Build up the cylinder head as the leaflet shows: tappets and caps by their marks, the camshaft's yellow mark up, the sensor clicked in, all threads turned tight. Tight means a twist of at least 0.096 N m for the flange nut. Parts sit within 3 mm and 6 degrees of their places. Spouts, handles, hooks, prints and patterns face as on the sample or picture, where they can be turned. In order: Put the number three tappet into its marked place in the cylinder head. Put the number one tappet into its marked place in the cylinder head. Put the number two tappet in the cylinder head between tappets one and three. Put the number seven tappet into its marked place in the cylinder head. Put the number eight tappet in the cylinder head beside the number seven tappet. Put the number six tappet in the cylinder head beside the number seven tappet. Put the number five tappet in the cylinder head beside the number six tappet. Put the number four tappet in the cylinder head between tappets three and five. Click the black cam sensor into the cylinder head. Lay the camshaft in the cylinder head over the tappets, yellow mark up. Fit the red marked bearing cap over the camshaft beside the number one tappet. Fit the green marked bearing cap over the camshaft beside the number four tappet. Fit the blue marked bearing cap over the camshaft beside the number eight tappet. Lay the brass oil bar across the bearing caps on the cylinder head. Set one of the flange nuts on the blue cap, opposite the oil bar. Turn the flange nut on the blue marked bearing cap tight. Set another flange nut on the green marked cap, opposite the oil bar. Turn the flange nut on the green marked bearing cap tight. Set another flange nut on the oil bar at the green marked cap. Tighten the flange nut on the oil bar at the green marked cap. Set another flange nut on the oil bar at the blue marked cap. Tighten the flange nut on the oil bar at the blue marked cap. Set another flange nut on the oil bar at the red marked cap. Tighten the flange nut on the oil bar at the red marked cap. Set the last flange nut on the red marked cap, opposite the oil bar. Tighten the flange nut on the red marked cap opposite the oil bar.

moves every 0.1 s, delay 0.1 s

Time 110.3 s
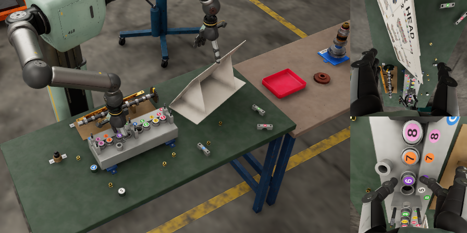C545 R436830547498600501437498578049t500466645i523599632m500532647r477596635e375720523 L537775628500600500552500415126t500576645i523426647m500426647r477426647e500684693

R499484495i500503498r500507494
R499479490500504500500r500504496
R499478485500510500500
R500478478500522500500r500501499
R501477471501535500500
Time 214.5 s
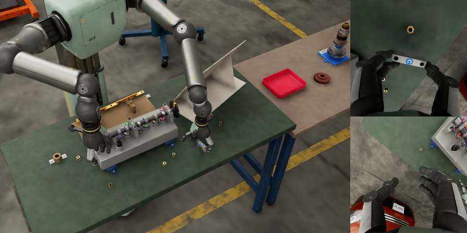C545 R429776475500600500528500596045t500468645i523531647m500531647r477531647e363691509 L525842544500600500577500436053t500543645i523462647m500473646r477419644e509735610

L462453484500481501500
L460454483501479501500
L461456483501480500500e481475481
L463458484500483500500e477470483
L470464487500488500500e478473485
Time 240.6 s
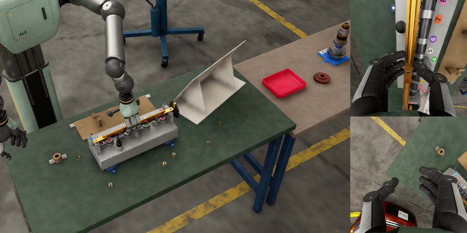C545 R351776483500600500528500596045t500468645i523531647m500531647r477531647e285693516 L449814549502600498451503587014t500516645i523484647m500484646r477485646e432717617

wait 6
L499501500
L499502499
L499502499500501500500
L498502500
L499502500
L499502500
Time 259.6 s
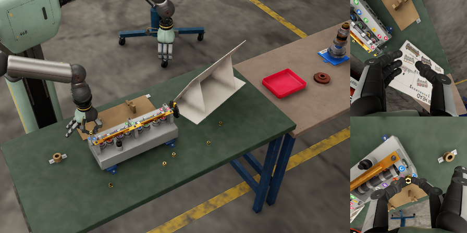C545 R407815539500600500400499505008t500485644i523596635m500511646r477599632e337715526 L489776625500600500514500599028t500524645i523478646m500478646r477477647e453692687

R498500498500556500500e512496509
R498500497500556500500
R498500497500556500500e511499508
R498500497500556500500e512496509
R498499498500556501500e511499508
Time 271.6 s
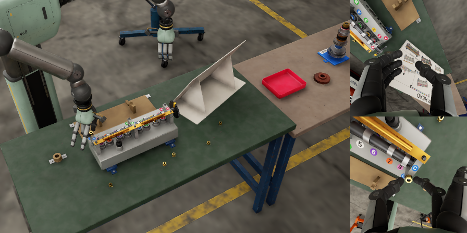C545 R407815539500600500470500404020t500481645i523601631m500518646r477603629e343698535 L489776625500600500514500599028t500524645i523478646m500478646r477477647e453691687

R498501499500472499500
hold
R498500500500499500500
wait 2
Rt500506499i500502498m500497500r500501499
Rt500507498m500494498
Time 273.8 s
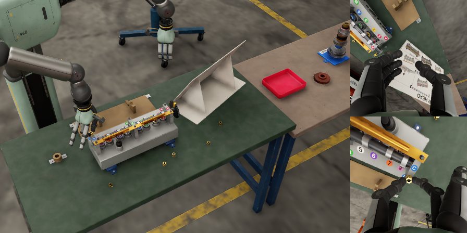C545 R408815539500600500445500417010t500486645i523598634m500514646r477603628e340705530 L489776625500600500514500599028t500524645i523478646m500478646r477477647e453691687

R498501499500555501500
R498501499501554500500
R498501499501554500500e508511504
R498501499500554500500
R498500499500554501500
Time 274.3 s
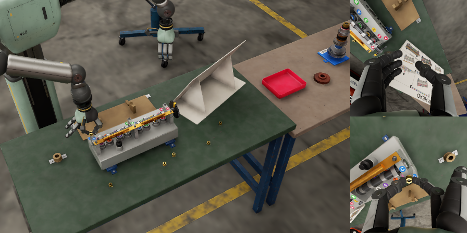C545 R408815539500600500400500504010t500486645i523598634m500514646r477603628e338713526 L489776625500600500514500599028t500524645i523478646m500478646r477477647e453691687

R498501499501554501500e510509506
R498501499501555500500e511500508
R498500499500554500500
R498500500500553501500e513501509
R498501500501555500500e511498508
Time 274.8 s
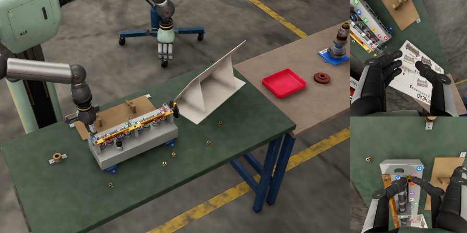C545 R407815538500600500452500588010t500487645i523598634m500515646r477603628e337717525 L489776625500600500514500599028t500524645i523478646m500478646r477477647e453691687

R499500500501555500500e512498509
R498500500501554500500e511500508
R499500500501554500500e511499508
R499501500501554500500e511501508
R499501500501555501500e514500510
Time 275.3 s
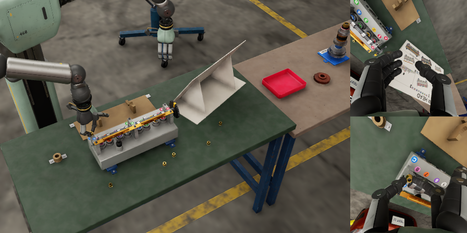C545 R407815538500600500551500586010t500487645i523598634m500515646r477603628e337716525 L489776625500600500514500599028t500524645i523478646m500478646r477477647e453691687

R499501500501554501500e513502509
R499501499500555500500e511500508
R498501499500554500500e511501508
R498501500501554500500e511500508
R499502500501555500500e510501507
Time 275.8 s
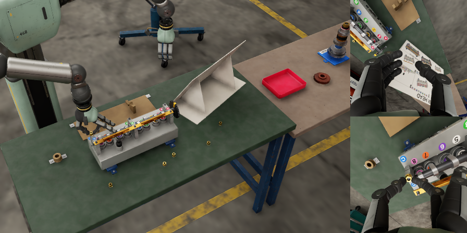C545 R407814538500600500600500501010t500486645i523598634m500514645r477604628e337716525 L489776625500600500514500599028t500524645i523478646m500478646r477477647e453691687

R499501500501550500500e511500508
R499501500500532500500
R499501499500511500500i500502498
hold
hold
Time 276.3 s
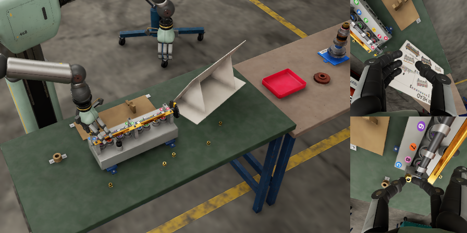C545 R407815538500600500584500445010t500486645i523597634m500513645r477604628e337716525 L489776625500600500514500599028t500524645i523478646m500478646r477477647e452691687

R499501500500497500500t500504499i500502498m500497499
R499501500500492500500t500501500i500502499m500499500
R499502500500474499500t500499500i500501499m500501500
R499502500499454499500e514488512
R498501500499446499500t500499500m500501500
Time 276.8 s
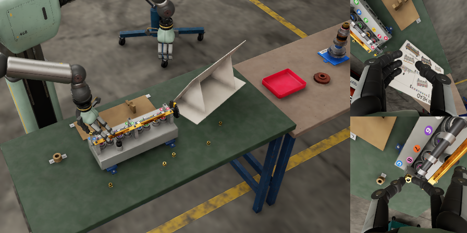C545 R407815539500600500595500470012t500484646i523596635m500514645r477603628e337716526 L489776625500600500514500599028t500524645i523478646m500478646r477477647e453691687

R498500500499445500500i500499501m500502500
R498500500499445500500t500499499i500498502m500503500e516485515
R498501500500444499500t500498499i500499501
R498501500500445499500i500501499m500501500
R498501500500445500500t500498500i500504496
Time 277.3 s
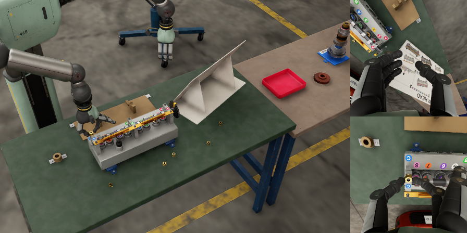C545 R408815538500600500573500568017t500482645i523595635m500517645r477604628e339707529 L489776625500600500514500599028t500524645i523478646m500478646r477477647e453691687

R498500500499445500500i500505495m500500501r500499501e513495512
R498500500499445499500i500504497e511500509
R498501500500444499500m500501501e510501508
R498501499500444499500i500504497e510501508
R498500500499445499500i500504496e511503508
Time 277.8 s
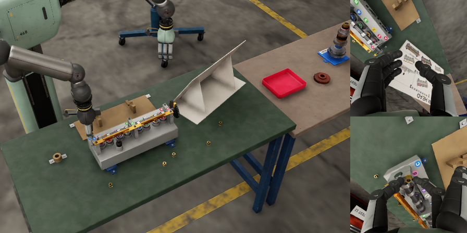C545 R408815539500600500478500598019t500481645i523598633m500517646r477603629e340704530 L489776625500600500514500599028t500524645i523478646m500478646r477477647e453691687

R498500500499445499500i500504496e511502508
R498501500500445499500e511500509
R498501500499445499500e511501509
R498501500499445499500e511503508
R498500499499444500500e511500509
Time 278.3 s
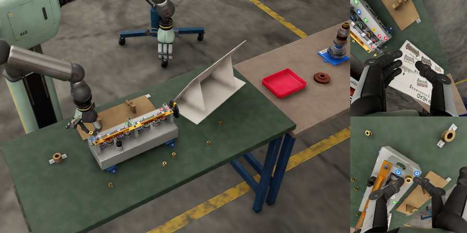C545 R407815539500600500405500530019t500481645i523602629m500518647r477603629e340704530 L489776625500600500514500599028t500524645i523478646m500478646r477477647e452691687

R498500499499444500500e511500509
R498501500500444499500e511500509
R498501500500445499500e510501508
R498500500499445499500e511503508
R499500500499445499500e510504507
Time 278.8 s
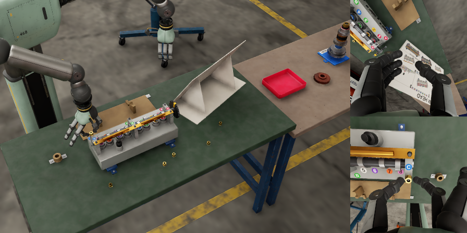C545 R407815539500600500427500432019t500481645i523602629m500518647r477603629e340704531 L489776625500600500514500599028t500524645i523478646m500478646r477477647e453691687

R498501500500445499500
R498501500500444500500
R498500500499448500500
R498500500499468499500
hold
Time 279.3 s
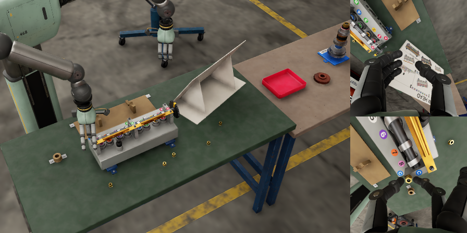C545 R408815539500600499516499401019t500481645i523602629m500518647r477603629e342700533 L489776625500600500514500599028t500524645i523478646m500478646r477477647e452691687

hold
hold
R498501499t500502500m500498500
Rt500505500m500495500
R499501499
Rt500505500m500495500
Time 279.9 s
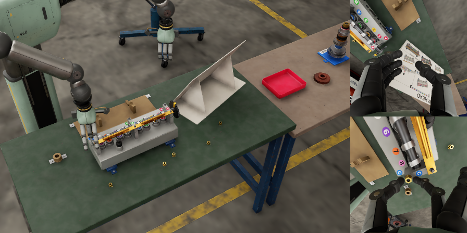C545 R407815538500600499519499402016t500482645i523602629m500516647r477603629e342699533 L489776625500600500514500599028t500524645i523478646m500478646r477477647e452691687

R498501499t500501500m500495500
Rt500505498m500493497
Rt500515493i500496503m500479489r500495504
Rt500525487i500494505m500467479r500494505
Rt500527485i500502498m500464476r500502498
Ri500504497
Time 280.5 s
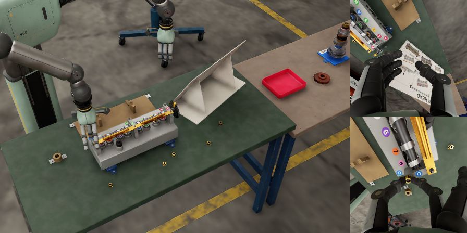C545 R408815538500600500519499402008t500485645i523600631m500511646r477599632e342700533 L489776625500600500514500599028t500524645i523478646m500478646r477477647e453691687

hold
hold
hold
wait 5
R498499499501510500500
R498499499501522500500
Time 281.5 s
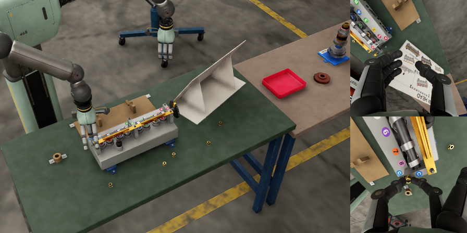C545 R408815538500600499519499402007t500486644i523604628m500511646r477603628e342700533 L489776625500600500514500599028t500524645i523478646m500478646r477477647e452691687

R498500499500530500500
R498500499500536501500
R498500499500542501500
R498500499500547500500
R498500499500548500500
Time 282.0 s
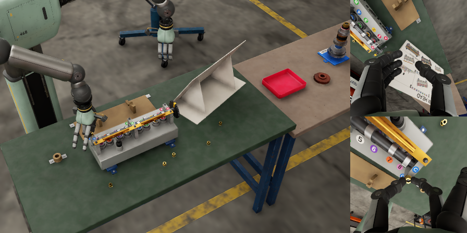C545 R407815538500600500462500408007t500486644i523604628m500511646r477604628e341705530 L489776625500600500514500599028t500524645i523478646m500478646r477477647e452691687

R498499499501547500500
R498499499501547500500
R498500499500548500500
R498500499500548500500
R498499499500547500500
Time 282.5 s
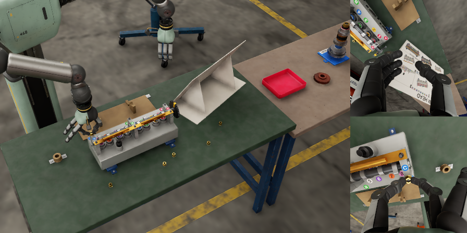C545 R407815539500600500404500474007t500486644i523604628m500511646r477604628e338712527 L489776625500600500514500599028t500524645i523478646m500478646r477477647e452691687

R498499499501548500500
R498500499501547500500e510503507
R499500499500548501500
R499499499500548501500e514498510
R499500499500548500500e511496508
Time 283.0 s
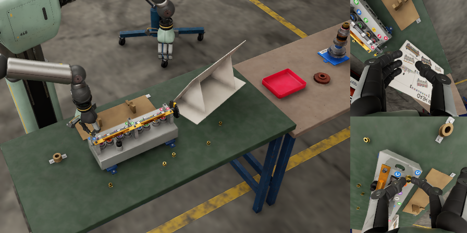C545 R407815539500600500419500559007t500486644i523604628m500511646r477604628e337717525 L489776625500600500514500599028t500524645i523478646m500478646r477477647e452691687

R499500499500548500500
R499499499501548500500e511501508
R499499499501548500500e511498508
R499499499500547500500e512497509
R499500499500547500500e511499508
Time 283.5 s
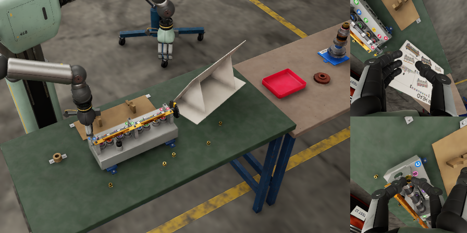C545 R407815539500600500497500600007t500487644i523604628m500512646r477604628e337717525 L489776625500600500514500599028t500524645i523478646m500478646r477477647e453691687

R499500499500544500500e512498509
R499499499500541500500
R500499499500536500500e510503507
R500500499500533500500e512497509
R500499499500529500500
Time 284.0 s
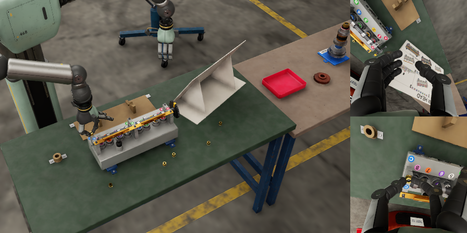C545 R407816539500600500569500572007t500487644i523604628m500512646r477604628e337718525 L489776625500600500514500599028t500524645i523478646m500478646r477477647e452691687

R500499499500525500500
R499500499500521499500e510502507
R499500499500516499500e510495508
R500500499500510500500
hold
